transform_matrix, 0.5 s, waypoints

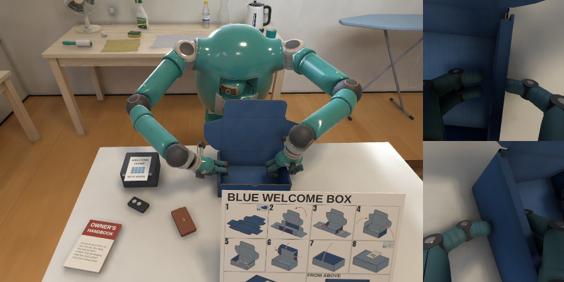R 526 -99 21, -36 60 -72, 30 80 52, 10, tips 0 -12 124, 12 15 130, -12 16 130. L 539 128 23, -26 -2 -97, 0 100 -2, 25, tips 0 22 129, 12 -20 130, -12 -21 130. Base. Camera 1193 -157 734, -77 3 -64, 3 100 1
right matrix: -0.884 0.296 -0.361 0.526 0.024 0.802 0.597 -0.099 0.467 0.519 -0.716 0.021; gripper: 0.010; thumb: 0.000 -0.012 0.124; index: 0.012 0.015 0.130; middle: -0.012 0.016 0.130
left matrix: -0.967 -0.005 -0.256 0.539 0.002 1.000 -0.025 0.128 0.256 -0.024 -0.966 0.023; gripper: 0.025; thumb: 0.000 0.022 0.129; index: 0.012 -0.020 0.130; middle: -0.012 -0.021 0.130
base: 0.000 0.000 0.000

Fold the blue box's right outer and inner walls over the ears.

right matrix: -0.871 0.313 -0.379 0.524 0.028 0.801 0.598 -0.099 0.490 0.510 -0.706 0.009; gripper: 0.000; thumb: 0.000 -0.009 0.125; index: 0.012 0.007 0.126; middle: -0.012 0.009 0.127
left matrix: -0.907 -0.135 -0.398 0.537 -0.003 0.949 -0.315 0.122 0.421 -0.285 -0.861 0.047; gripper: 0.026
